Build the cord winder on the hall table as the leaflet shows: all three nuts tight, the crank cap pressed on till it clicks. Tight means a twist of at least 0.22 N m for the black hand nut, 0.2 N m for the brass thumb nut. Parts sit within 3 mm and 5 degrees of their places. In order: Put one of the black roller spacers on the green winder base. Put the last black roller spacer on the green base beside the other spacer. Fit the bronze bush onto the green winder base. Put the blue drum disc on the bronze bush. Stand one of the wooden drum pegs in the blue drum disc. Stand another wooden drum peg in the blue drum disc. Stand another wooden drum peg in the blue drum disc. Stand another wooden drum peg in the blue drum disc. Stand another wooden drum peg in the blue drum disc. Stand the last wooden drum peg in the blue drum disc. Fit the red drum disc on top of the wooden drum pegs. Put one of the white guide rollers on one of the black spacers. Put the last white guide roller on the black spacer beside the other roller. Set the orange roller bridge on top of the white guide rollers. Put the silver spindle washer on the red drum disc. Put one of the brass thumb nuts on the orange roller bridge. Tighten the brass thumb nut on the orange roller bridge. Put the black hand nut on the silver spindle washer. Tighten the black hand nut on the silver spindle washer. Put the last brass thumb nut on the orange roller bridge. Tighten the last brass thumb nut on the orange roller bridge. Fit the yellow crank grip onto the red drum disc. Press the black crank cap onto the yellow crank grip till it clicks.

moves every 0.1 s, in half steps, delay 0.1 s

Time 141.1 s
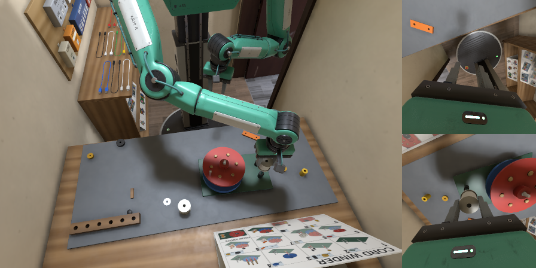C557 R557679334500600500400500498044e470612366 L515673413500600499406501534044e582651468

hold
hold
hold
R498498502
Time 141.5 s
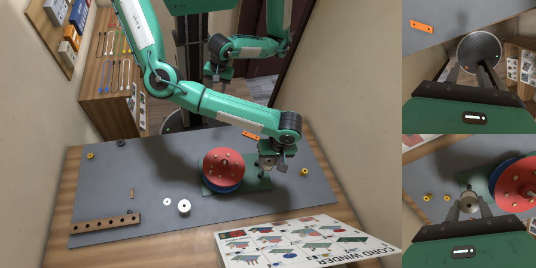C557 R558679334500600500400500498044e471612366 L515673413500600499406501534044e582651468

R496500501
hold
R496498500
hold
hold
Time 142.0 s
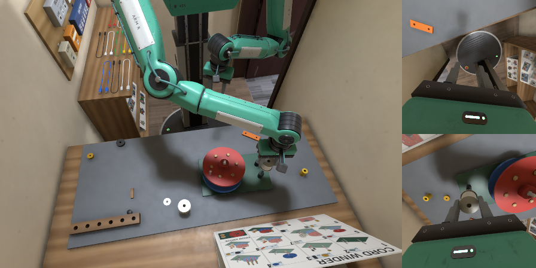C557 R558680334500600500400500498044e471612366 L515673413500600499406501534044e582651468

hold
R498500502
R498502504
R498506504
R500508502
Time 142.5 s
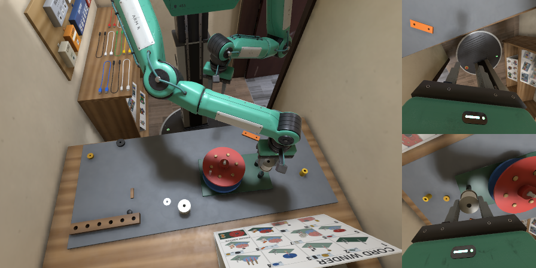C557 R557680334500600500400500498044e471613366 L515673413500600499406501534044e582651468

R500510502
R498508502
R498508502
R498510502
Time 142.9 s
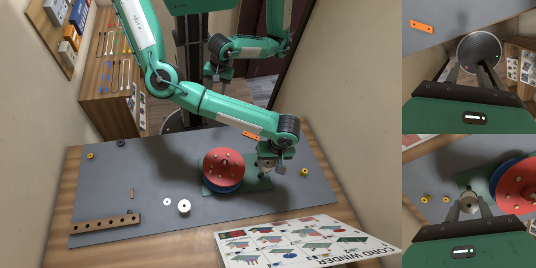C557 R558683334500600500400500498044e472613367 L515673413500600499406501534044e582651468

R498510504
R498510502
R500508502
R500508502
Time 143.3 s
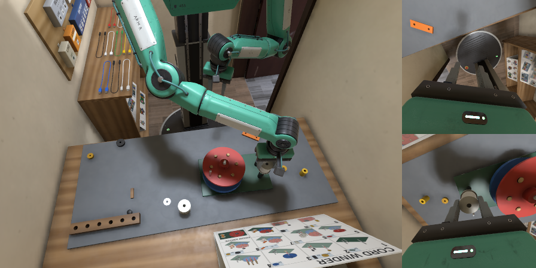C557 R558686334500600500400500498044e472614368 L515673413500600499406501534044e582651468

R498508502
R498506502
R498502502
hold
